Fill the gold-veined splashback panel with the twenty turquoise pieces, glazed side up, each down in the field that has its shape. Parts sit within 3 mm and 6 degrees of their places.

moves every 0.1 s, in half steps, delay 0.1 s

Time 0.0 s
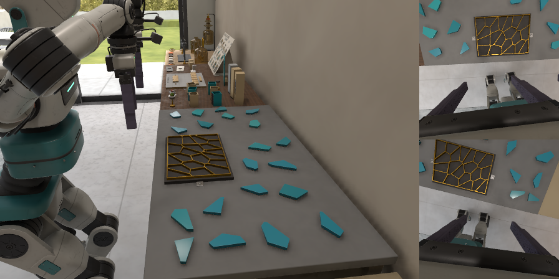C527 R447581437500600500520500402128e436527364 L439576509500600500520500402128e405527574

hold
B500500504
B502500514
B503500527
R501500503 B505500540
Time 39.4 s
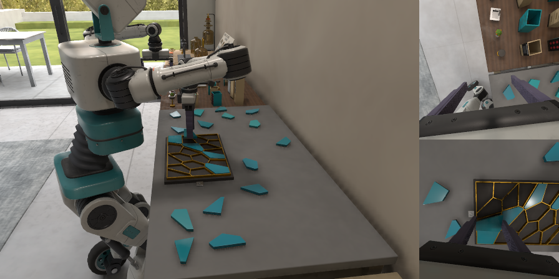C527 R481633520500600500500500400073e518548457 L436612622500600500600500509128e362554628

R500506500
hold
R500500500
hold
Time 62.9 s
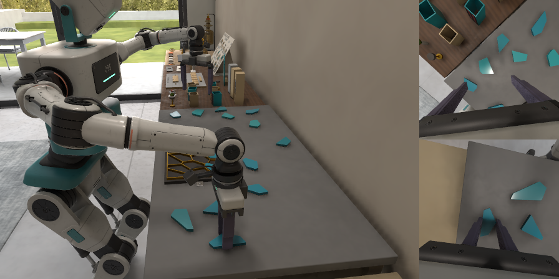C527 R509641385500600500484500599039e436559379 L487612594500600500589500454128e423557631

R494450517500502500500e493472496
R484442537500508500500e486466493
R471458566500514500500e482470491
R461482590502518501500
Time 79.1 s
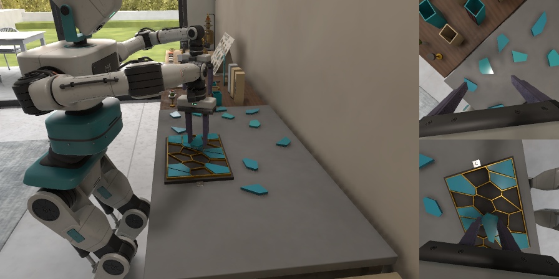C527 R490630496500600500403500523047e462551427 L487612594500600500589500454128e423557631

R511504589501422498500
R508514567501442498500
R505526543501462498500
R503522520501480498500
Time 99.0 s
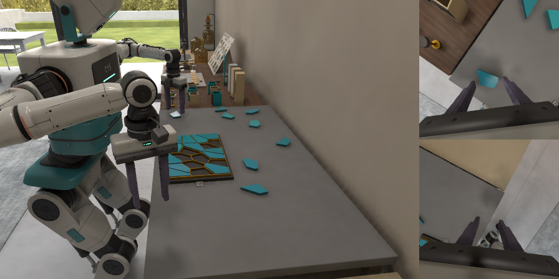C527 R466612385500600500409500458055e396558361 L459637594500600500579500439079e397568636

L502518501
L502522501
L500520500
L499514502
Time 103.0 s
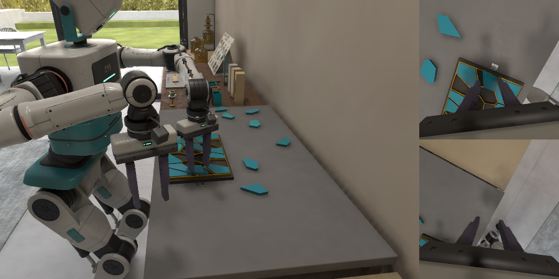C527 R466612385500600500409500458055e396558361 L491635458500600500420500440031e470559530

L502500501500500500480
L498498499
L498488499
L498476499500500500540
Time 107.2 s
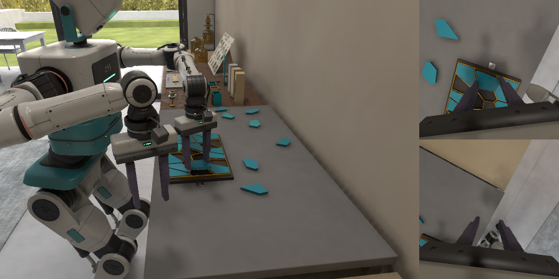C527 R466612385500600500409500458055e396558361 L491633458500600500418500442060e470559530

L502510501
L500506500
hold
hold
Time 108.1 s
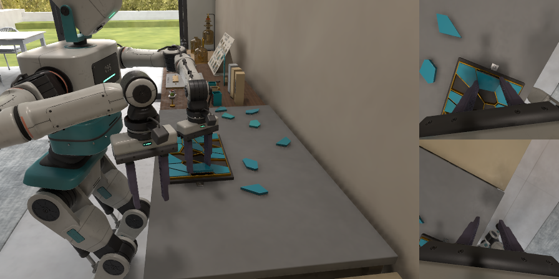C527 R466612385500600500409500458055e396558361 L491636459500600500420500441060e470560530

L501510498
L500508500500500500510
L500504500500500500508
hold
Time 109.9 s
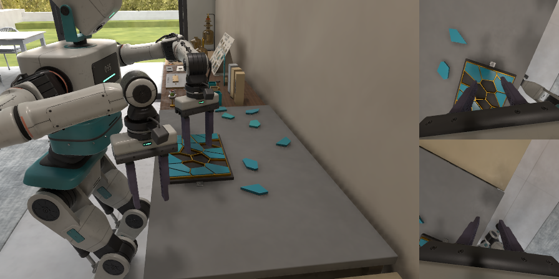C527 R466612385500600500409500458055e396558361 L491615459500600499416500446068e469549531

hold
L500500500
hold
B500500499
B503500491
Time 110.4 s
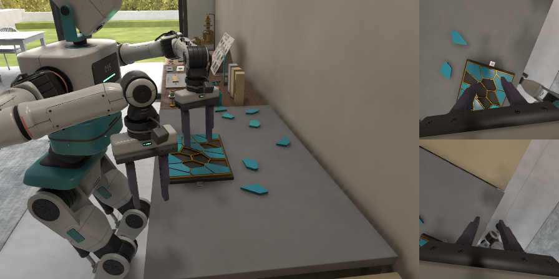C527 R466612385500600500409500458055e396558361 L491612458500600499415500447068e469548530

B507500477
B511500461
R499502497 L499502497 B515499448
B518499439
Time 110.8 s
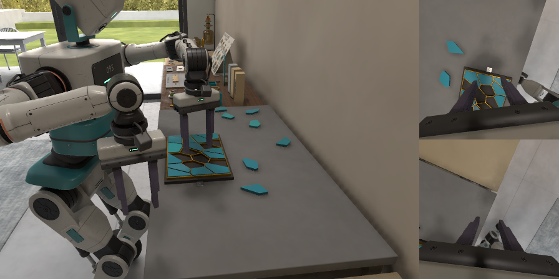C527 R457612376500600500405500469055e385558360 L491612446500600499410500457068e476548520

R498500499 L499500497 B520499434
B520499433
B518499437
B516499446
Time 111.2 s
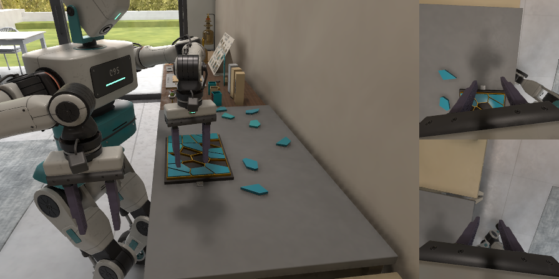C527 R439612361500600500401500489055e365558360 L486612422500600500403500476068e486548498

R500500500 B512499458
L502500501 B508500472
L501500503500500500500 B503500488
R504498502
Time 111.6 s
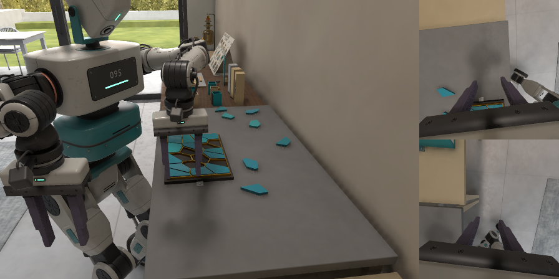C527 R430612355500600500400500498055e356558361 L482612412500600500401500485068e490548487

hold
R500500500
hold
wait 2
L507502517500496500493
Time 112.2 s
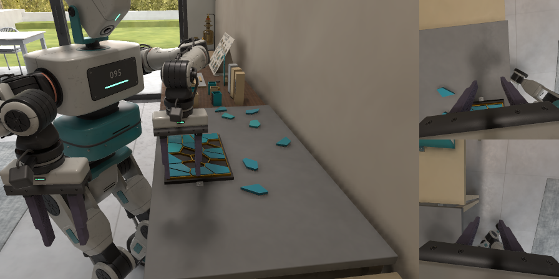C527 R430612355500600500400500498055e356558361 L482612413500600500401500485068e490548488

L516506539500490500500
L527510570500482500500
L535512594500474500500
L541514609502470501500e559492604
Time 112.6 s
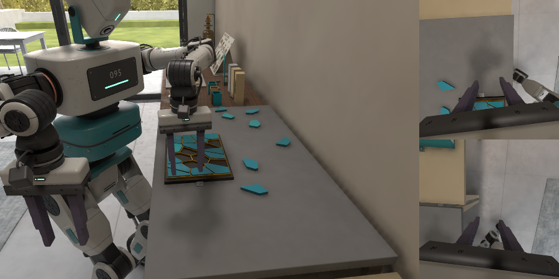C527 R430612355500600500400500498055e356558361 L487613424500600499403500475061e501548502

L545516615502470501500
L546514618502470501500
L545516619502468501500
L546516620502468501500e521506616
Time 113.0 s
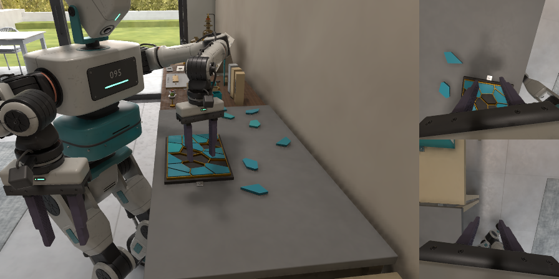C527 R430612355500600500400500498055e356558361 L496617449500600499412500453061e510548527

L546516620502468501500e511506620
L545516619502468501500e500508619
L546516618502470501500e490512616
L546516618502470501500e480512613
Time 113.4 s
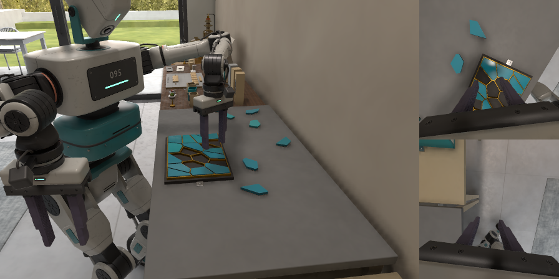C527 R430612355500600500400500498055e356558361 L506620476500600499426499433061e511550555

L546516618502468501500
L546516618502468501500
L546516618503470499500
L546516618503470499500
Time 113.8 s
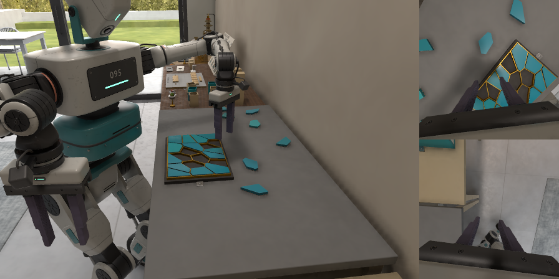C527 R430612355500600500400500498055e356558361 L515623499500600499442499419061e505554574

L546516618502468501500
L544516617502468501500
L546516618503470499500
L546516618503470499500
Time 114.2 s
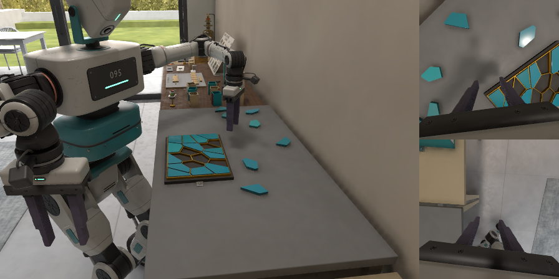C527 R430612355500600500400500498055e356558361 L527627528500600499466499406061e490560597

L547516616502468501500
L545514615500468500500
L545512615501470498500
L546508618503470499500
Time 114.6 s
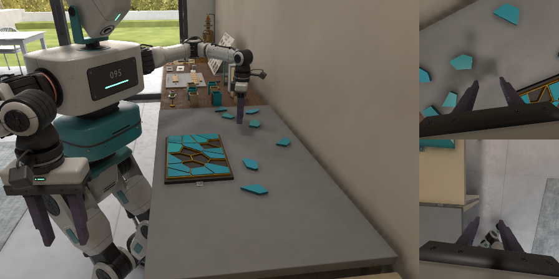C527 R430612355500600500400500498055e356558361 L537631554500600499489499401061e480563605

L546504618503468499500
L547500616501468498500
L545502615501470498500
L543508609503472499500
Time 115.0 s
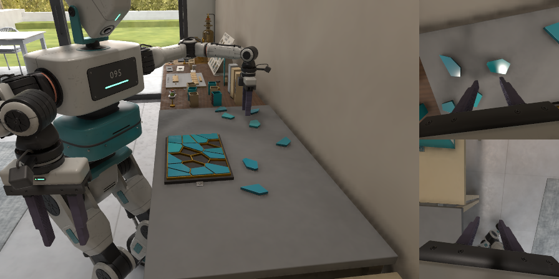C527 R430612355500600500400500498055e356558361 L547632580500600499514499401061e477564607

L541516600503474499500
L532524574503480499500
L520528548501486498500
L511518522
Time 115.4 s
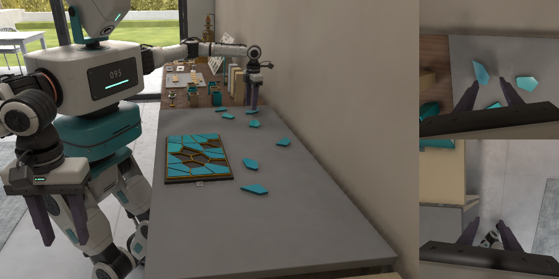C527 R430612355500600500400500498055e356558361 L554635599499600499530500405061e479564605

hold
L501500498503500499500
hold
hold
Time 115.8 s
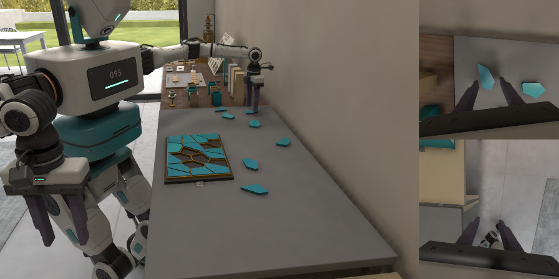C527 R430612355500600500400500498055e356558361 L555637602500600500533500405061e480564605

L498508504
L496518507
L497522505
L499518502500498500500
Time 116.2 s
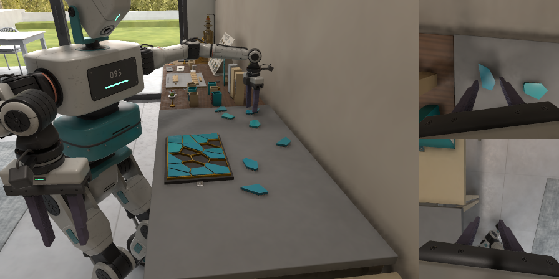C527 R430612355500600500400500498055e356558361 L555640603500600500533500405061e480564605

L500512500
L501508498500500500460
L501504498500500500460
L500500500500500500460
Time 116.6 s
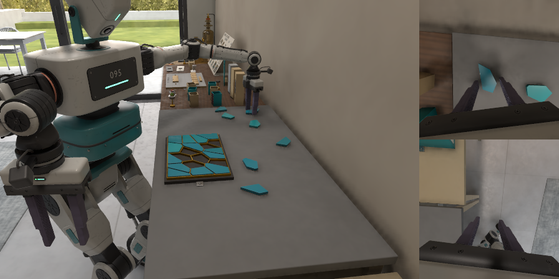C527 R430612355500600500400500498055e356558361 L555642603500600500533500406061e480565605

L500500500500500500460
L500500500500500500490
L500500500500500500490
L500496500500500500490
L500484500
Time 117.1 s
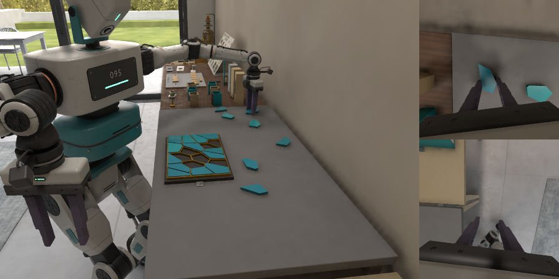C527 R430612355500600500400500498055e356558361 L555642603500600500533500406042e480565605

L499468497500502500500
L493450487500514500500
L482442473500528500500
L467458450500550500500
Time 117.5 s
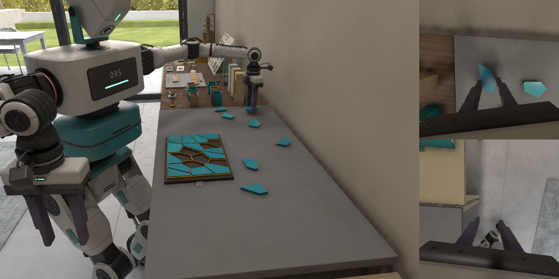C527 R430612355500600500400500498055e356558361 L554634601500600500526500403042e478564606

L454480432499570502500
L451494421499582502500
L446500416499588502500
L443500413499588502500
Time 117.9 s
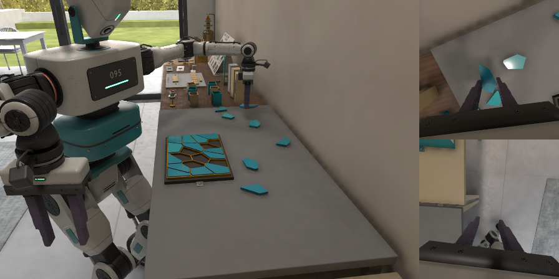C527 R430612355500600500400500498055e356558361 L544630585501600501472501404042e472564610

L443500413499588502500
L443502413499588502500
L443502413499590502500
L443500413499590502500
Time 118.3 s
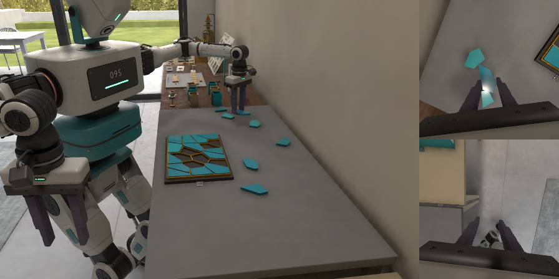C527 R430612355500600500400500498055e356558361 L531630566501600501417501444042e471564610

L445500414499588502500
L445500414499588502500
L445500414499588502500
L445500414499588502500
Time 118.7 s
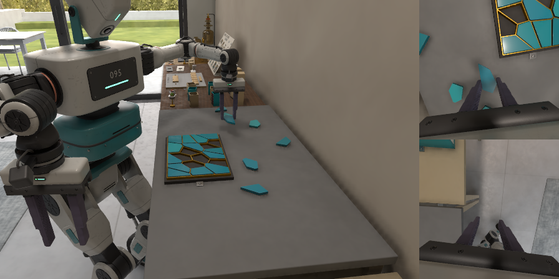C527 R430612355500600500400500498055e356558361 L519630547501600501400501510042e476564607

L445500414497588501500
Re499500502 L445500414497586501500e550492463
L445500414499586502500e557490450
L445498414499588502500e561488441
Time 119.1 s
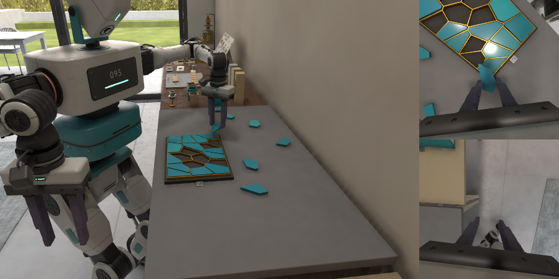C527 R430612355500600500400500498055e356558361 L508630530500600500423500564042e485563601

L444500415499588502500
L445498414500588500500
L445500414499588502500
L445500414497588501500
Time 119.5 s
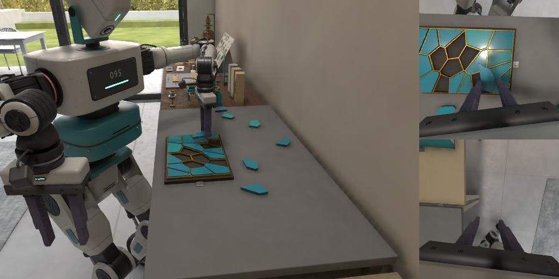C527 R430612355500600500400500498055e356558361 L494630508500600501490499599042e503561580

L444500415497586501500
L447500419499582502500e538492394
L452504426499576502500
L466514444497558501500
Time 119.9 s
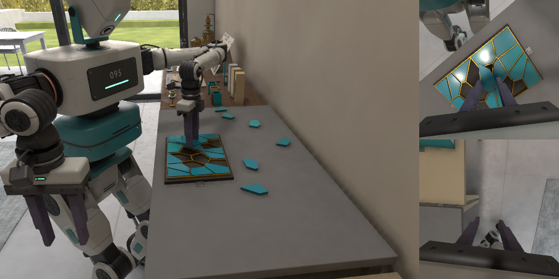C527 R430612355500600500400500498055e356558361 L482630490500600501553499585042e512560556

L478524464497536501500
L489522483498516499500
L496514495500504500500
L500506500
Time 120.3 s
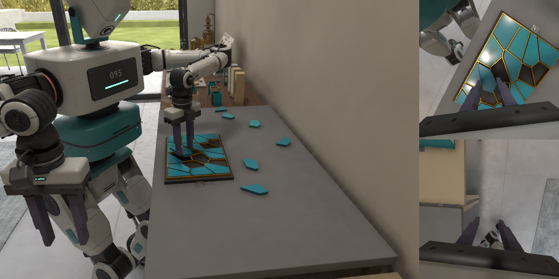C527 R430612355500600500400500498055e356558361 L478634483500600500571500570042e513563549

hold
hold
hold
L500502500
L500504500
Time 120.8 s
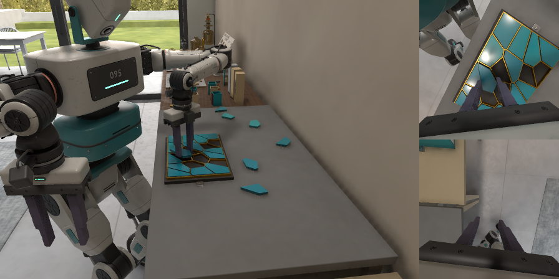C527 R430612355500600500400500498055e356558361 L478635483500600500571500570042e513563550

L500508500
L500512500
L500512500
L500508500500500500510
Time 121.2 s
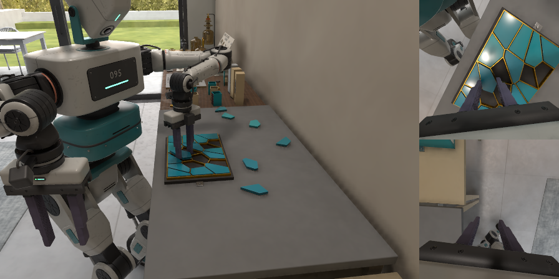C527 R430612355500600500400500498055e356558361 L478637483500600500571500570042e513564550

L500504500500500500508
L500502500
hold
hold
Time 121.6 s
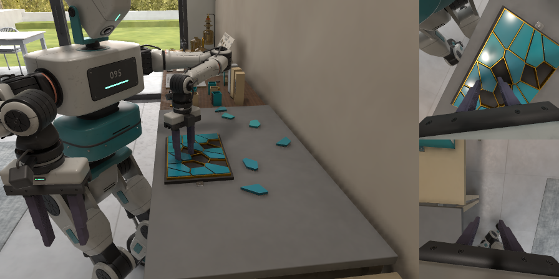C527 R430612355500600500400500498055e356558361 L478638483500600500571500570050e513565549

hold
L500486500
L503472504
L511470517500494500500
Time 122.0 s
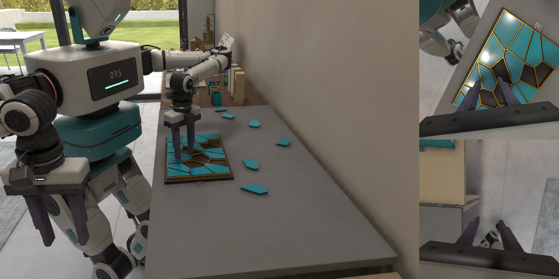C527 R430612355500600500400500498055e356558361 L478635484500600500571500570050e513563550

L522474536500484500517
L540484563500470500500
L554496588500458500500e463496616
L559500604500452500500e445500634
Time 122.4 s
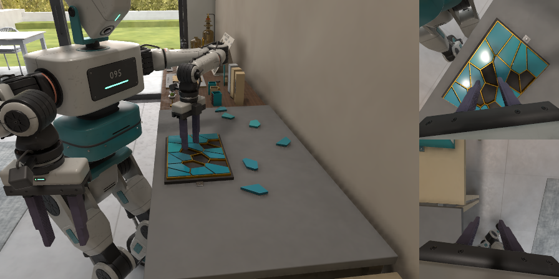C527 R430612355500600500400500498055e356558361 L485631494500600500558500581050e510562562

L560500611500450500500e427504634
L560502616502448501500
L556500618502448501500
L552500618503448499500
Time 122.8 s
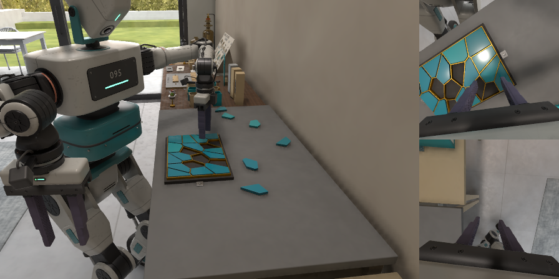C527 R430612355500600500400500498055e356558361 L499631522499600499518501598067e489563597

L548500621503448499500
L545500624503448499500
L540500624503448499500
L538502625503448499500e412506536
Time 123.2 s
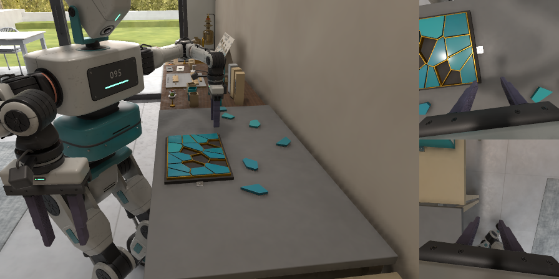C527 R430612355500600500400500498055e356558361 L509631549499600499477501597067e467564612

L535500625501448498500e420510529
L528500626501448498500e432510519
L524500629502448501500e446506513
L521500630502448501500e454500510
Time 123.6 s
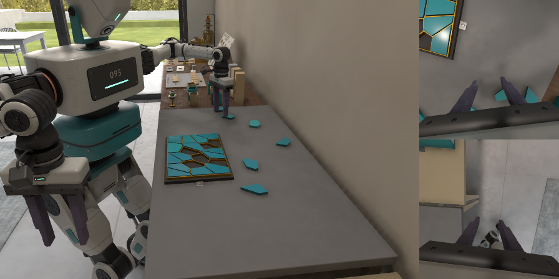C527 R430612355500600500400500498055e356558361 L516631578500600499441501581067e451566617

L519502626503450499500e463500506
L512508621503452499500e469504504
L509518610503456499500e483500503
L507526584503466499500e493500501
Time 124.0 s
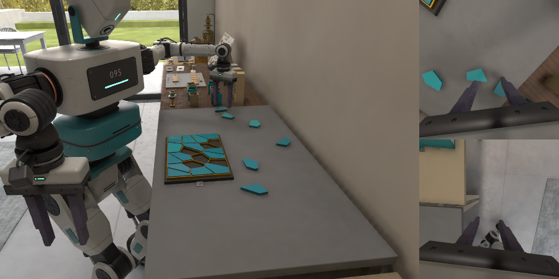C527 R430612355500600500400500498055e356558361 L519633605500600499415500553067e445566618

L504526554503478499500e496504500
L502516526
L501506507
hold
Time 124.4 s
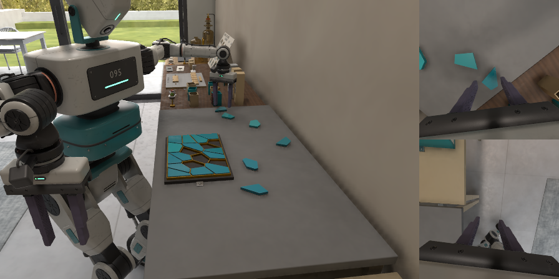C527 R430612355500600500400500498055e356558361 L519637612500600500411500545067e444567618

L501500498500500500500
hold
L500502500
L500508500
L498516499
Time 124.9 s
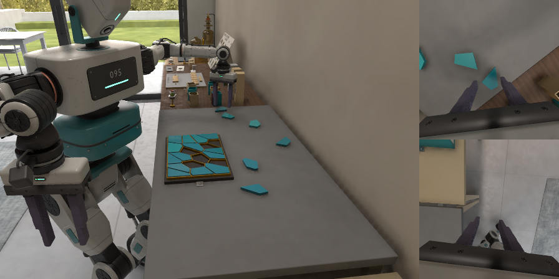C527 R430612355500600500400500498055e356558361 L519638612500600500411500545067e444567618

L498520499
L500520500
L500514500
L500508500500498500460
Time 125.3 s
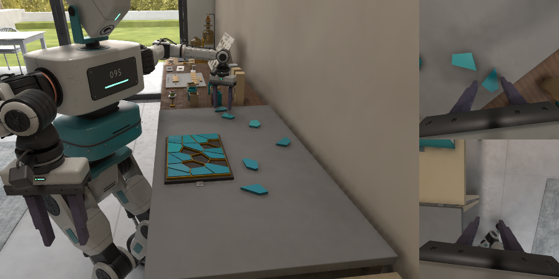C527 R430612355500600500400500498055e356558361 L519642612500600500411500545067e444567618

L500502500500498500460
L500500500500500500460
L500500500500500500460
L500500500500500500490
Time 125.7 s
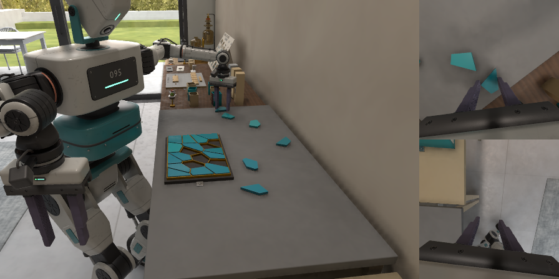C527 R430612355500600500400500498055e356558361 L519642612500600500410500544048e444567618

L500500500500500500490
L500498500500500500490
L500484500
L499468497
L498450481500494500500
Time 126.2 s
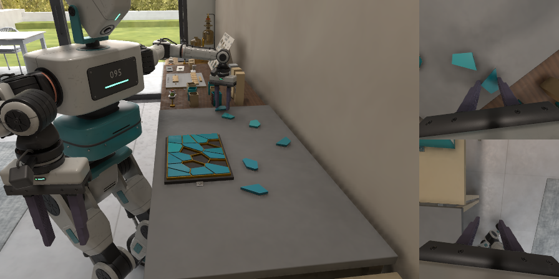C527 R430612355500600500400500498055e356558361 L519639612500600500410500544048e444566618

L496442460500484500500
L492458431500472500500e507502499
L489482407500462500500e510508498
L488494391499456502500
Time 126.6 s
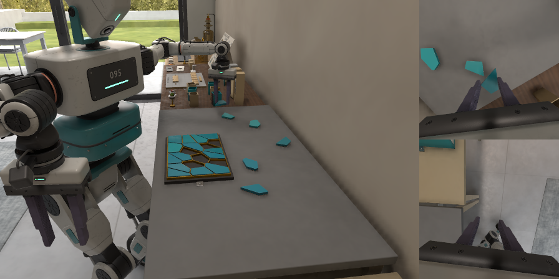C527 R430612355500600500400500498055e356558361 L518630600501600500404501529048e444566618

L487498384497452501500
L487502381497450501500
L488500379499450502500
L488500379499452502500e567500483
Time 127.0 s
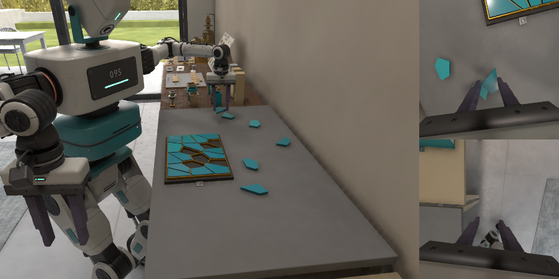C527 R430612355500600500400500498055e356558361 L514630571500600501401500488048e454565616

L487500381498452499500
L486498383498450499500
L487500381497450501500
L488500379497450501500
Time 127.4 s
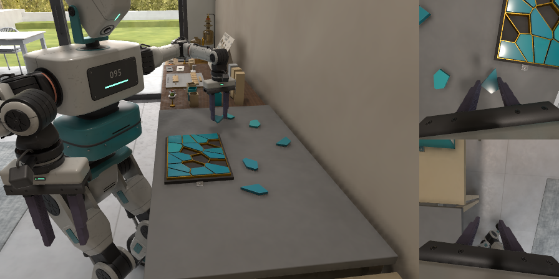C527 R430612355500600500400500498055e356558361 L511630548501600501410501457048e467564612

L486500383497450501500
L487500388499452502500
L489504398499456502500
L492514424498468499500
